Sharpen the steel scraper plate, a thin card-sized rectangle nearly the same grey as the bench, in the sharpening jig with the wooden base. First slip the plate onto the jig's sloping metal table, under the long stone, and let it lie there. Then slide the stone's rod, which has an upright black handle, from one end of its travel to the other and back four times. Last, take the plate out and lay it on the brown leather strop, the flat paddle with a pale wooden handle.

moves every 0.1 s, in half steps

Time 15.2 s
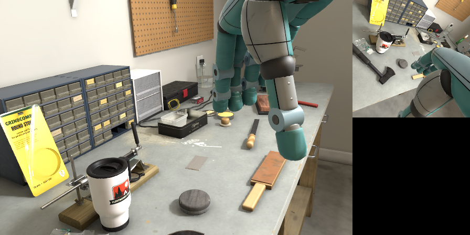C519 R519528320500600500477500597114t518487647i525624648m505625649r485625645l467623622e633506287

hold
Rm500498500
Ri497500500m500477498r500488501l500497501
Ri495500500m500448482r500451492l502474508
Ri494500499m502436454r502430465l507437495
Rm503455450r503442437l509429462
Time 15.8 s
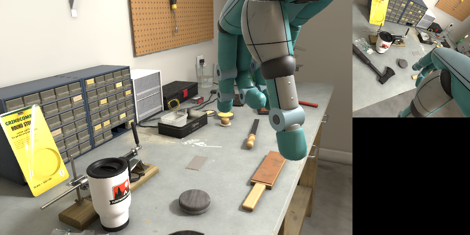C519 R519528320500600500477500597086t518487647i519621649m506561616r486561622l471573626e633506287

Ri498502499m502482465r503474445l506455446
R500500500m501496486l501488458
Rm500499492l500500484
Ri499500500l500502493
R501504510500498500500t500503501i500496500l501501496
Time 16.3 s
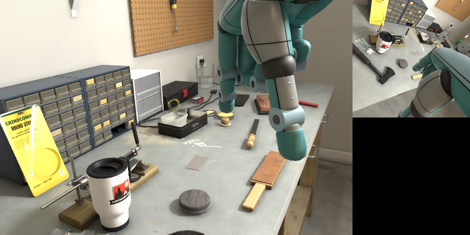C519 R519528320500600500477500597081t518487647i518620649m507552589r488548579l474546572e633506287

R500512526500496500500t500507501i500493500m500500499
R498524550500490500500t500510501i500491500
R496534575500486502500t500511500i500490500
R494544597500482502500t500510500i500490500
R495552613500480502500t500510500i500490498
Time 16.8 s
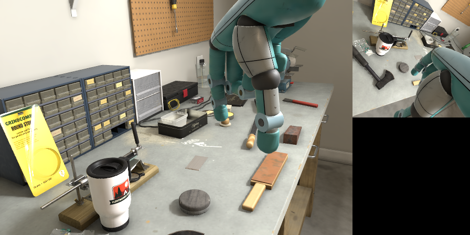C519 R518534334500600499468501595058t518502648i518604649m507552589r488547579l475546571e634506285

R494556623500478502500t500510500i500490492
R494556627500478504500t500510495i500490486
R494556627502478504500t500511488i501491483
R496558627502478504500t500510484i500496492
R496558627502478504500t500505489i501497495
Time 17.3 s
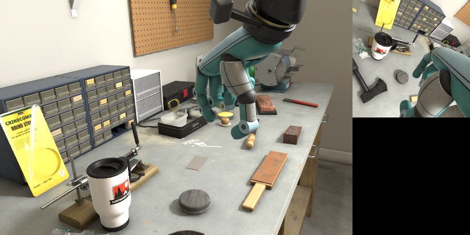C519 R517546361499600498452501588033t519520634i519590632m507552589r488547579l475546571e629506282

R494558629502478504500t501504491
R494558629502478504500t500505499i501495498m500500498r500501499l500500499
R494558629502478502500t500501498i500500499m500500499l500501500
R494558627502478502500t501500498l500500501
R494560627500478502500t501499497m500500501l500500501
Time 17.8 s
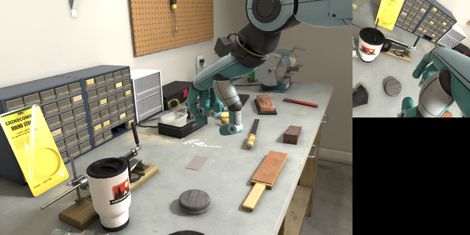C519 R516559388498600497438501578029t520523629i519588629m507552588r488548578l474547571e617506290

R494560627500478504500r500500501
R494560629500478504500
R492558629502478504500
R494560629502478502500
R494560627502478502500
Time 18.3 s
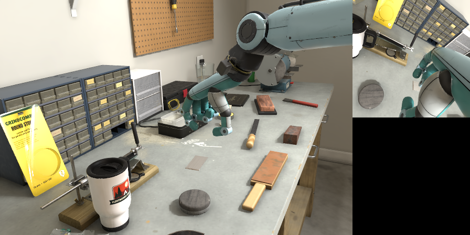C519 R515571415497600497426500567029t520523628i519588629m507552588r488548579l474546571e605509308

R494560627500478502500
R494558627500478504500
R494560627500476504500
R494562625500476502500
R494566623500476502500
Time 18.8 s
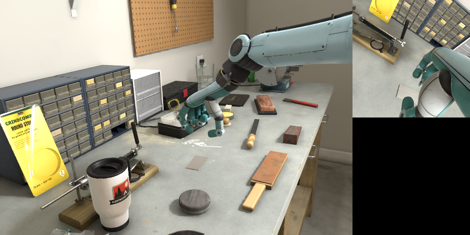C519 R514584442497600496415500553029t520523628i519588629m507552588r488548579l474546571e595518334

R495568613500478502500
R496572597500480504500
R497568568500482504500
R497560538500486502500
R499542514
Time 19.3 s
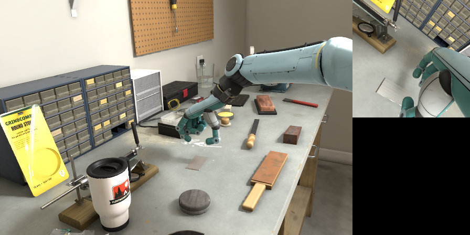C519 R513598459496600495408499540029t520523628i519588629m507552588r488548579l474546571e590531354

hold
hold
hold
R500502498
R500514494
R497528490
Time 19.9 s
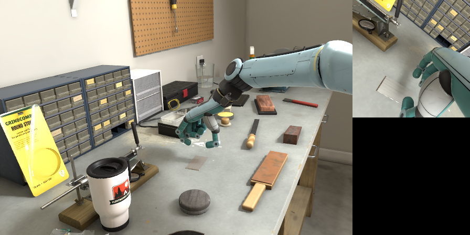C519 R513601459496600495408498540029t520523628i519588629m507552588r488548579l474546571e589532355

R495542488500502500500
R493550487
R495550488
R497546492
R500534496
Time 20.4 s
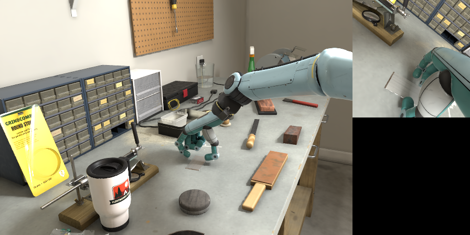C519 R512610456496600495409498540029t520523628i519588629m507552588r488548579l474546571e589532354

R500528498
hold
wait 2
Rt500503501i500497501
Rt500505501i500496501
Ri500495501
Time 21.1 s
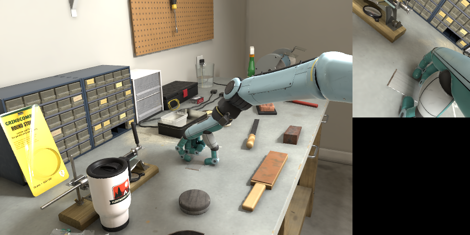C519 R512613456496600495409498541026t520525628i520586629m507552588r488548579l474546571e589533354

Rt500504500i500495500
Ri501495500
Rt500499500i500499500
Rt500505498i501493497m500500498r500500498l501500498
R502506500t501513496i502487495m500500496r500500496l501500497
Rt501518494i503482492
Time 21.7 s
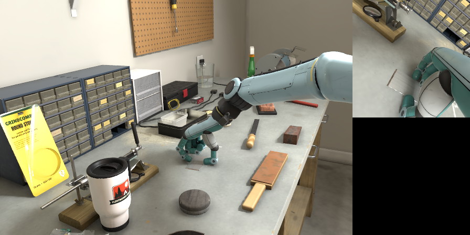C519 R512613456496600495409498541023t520527628i520583629m507552585r488548576l475547569e589533354

Rm500500496r500500496l501501497
Rt501519494i503481492m500500496r500500497l501501497
Rr500500497l501501497
Rm500500496r500500497l500500497
hold
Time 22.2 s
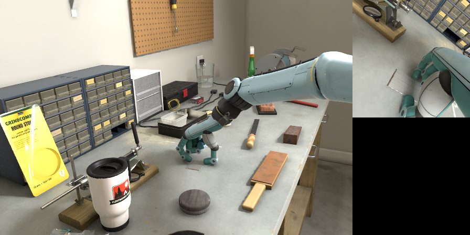C519 R512613456496600495409498540022t520527628i520583630m507552580r489548571l475548564e589533354

Rm500500496r500501497l500500497
hold
Rm501501497r499501497l500501498
R500500500
R500492500
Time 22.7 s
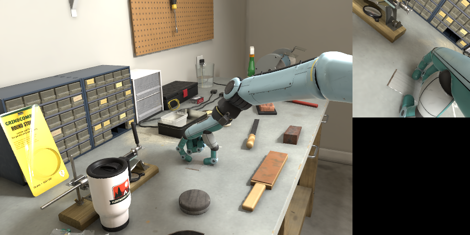C519 R512613456496600495409499540023t520527628i520583630m508553575r488549568l474548562e589533354

R500480500m500501499r500502499l500501499
R500468500
R498454494
R491448487502502500500
R486452479502512500500
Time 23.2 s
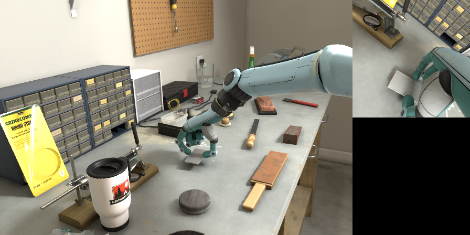C519 R511605455496600496409498541023t520527629i520583630m508554575r488551567l474549561e589531353

R480462474502522498500
R477474468500532498500
R473478464500538496500
R471482462500542496500
R467484458502542496500
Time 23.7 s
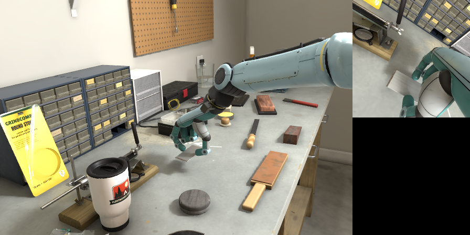C519 R506600448497600496422500563023t520527629i520583630m508554575r488551567l474549561e588525343

R466488457502542496500
R466488455502540496500
R464488455502540494500
R464488453502542494500
R464488453502542496500
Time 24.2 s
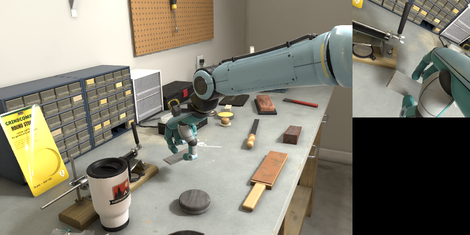C519 R498598438500600497446502584023t520527629i520583630m508554575r488551567l474549561e585521333

R466490455502542496500
R466490455502542496500
R464490455502542494500
R464490455500542494500
R466490455500542496500
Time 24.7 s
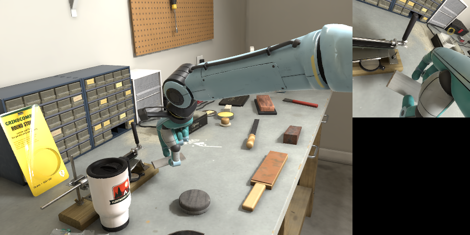C519 R491596429502600497474503597023t520527629i520583630m508554575r488551567l474549561e580521327

R469490458502540496500
R471488460502536496500
R473492466500530496500
R478492472500526496500
R482496477500520496500
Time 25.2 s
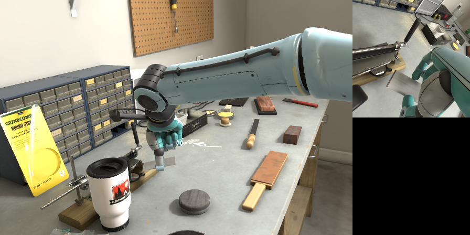C519 R485594421503600497499503600023t520527629i520583630m508554575r488551567l474549561e573523325

R487496483500516498500
R493498491
hold
R498500498
Rt502520492i503482493r500501499
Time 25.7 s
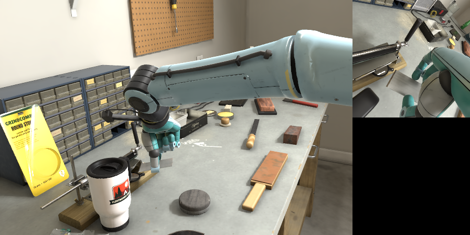C519 R484594419504600497504503600023t520527629i520583630m508554575r488551567l474549561e571523325

hold
hold
R472506502498500500500
R446512506496502500500
R429516514494506500500
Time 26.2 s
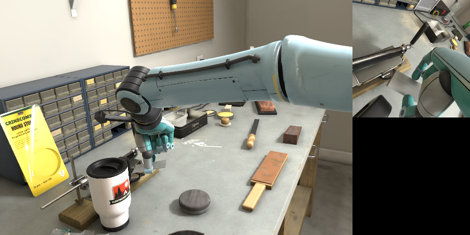C519 R478595420504600496505504600023t520527629i520583630m508554575r488552566l474549561e568526326

R429514518496514500500
R437512519500524504500
R445512514507532508500
R456508505517538511500
R466508499525538508500
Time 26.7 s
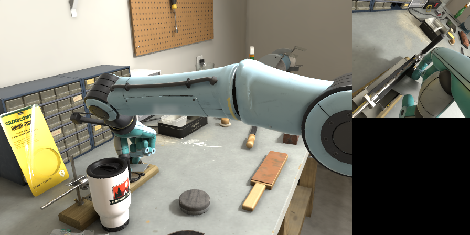C519 R466597423499600500525501597023t520527629i520583630m508554575r488552566l474549561e554536332

R476508502531538506500
R483508507532536501500
R491508513534534497500
R495504512532530493500
R499504510524522494500
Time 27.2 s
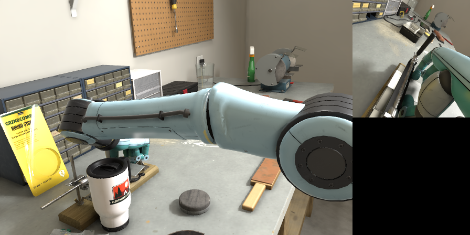C519 R463599426502597523548479585023t520527629i520583630m508554575r488552566l474549561e546542331

hold
hold
hold
hold
Rt500510496i502490496
Rt499500500i500499500
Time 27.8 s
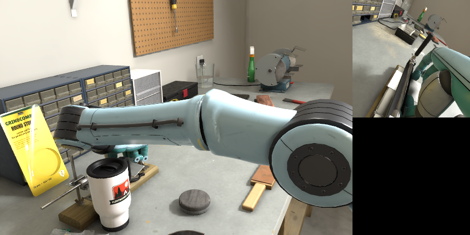C519 R463599427504596526551475583023t520527629i520583630m508554575r488552566l474549561e543544331

Rt500499500i500501500
hold
Rt500498500i500502500
Rt500498500
Rt499494501i499505500
Rt499494501
Rt499495501
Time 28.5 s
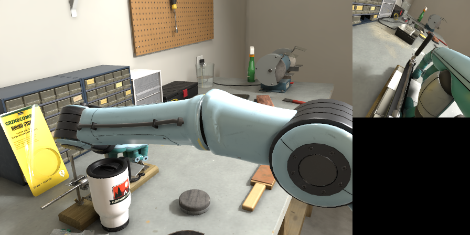C519 R463599427504596526551476583031t519522629i519588630m508554575r488552566l474549561e544544331

R500502500t500497501
R500498500
R502490498
R508480495500498500500t500505499i500497499m499498514r500496512l501497510
R518464497502492498500t501510498i501494499
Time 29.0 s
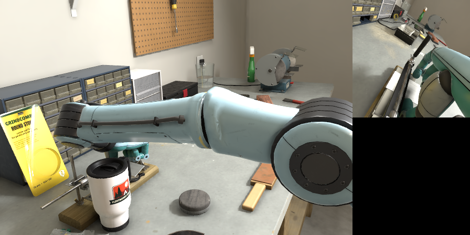C519 R464597426504596526550476583029t519522629i519587630m507552582r488548573l475547566e544543330

R528452504506484494500t501512498i501491499
R539442515507478491500t500504499i500497499m500500502r500500502
R545442535509474489500t499498500i500499500m500500501r500500501
R549448556509470489500t500499500i500498500
R540458571511468489500t500502500
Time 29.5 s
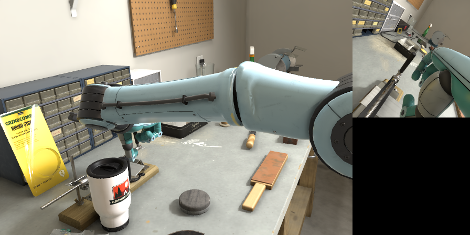C519 R473586433506595532532468589020t520529628i520581629m507551589r488547579l475546571e554534328

R526464574511468489500t501504500
R499472564511472491500t500503499i500496499m500500499r500500499
R474480546509476493500t501510497i502490496m500500497r500500497l500501498
R460488527508484495500t500501500i500499500m500501500r500501500l500500501
R461496515t500502500i500498500m500501500r500501500l501500500
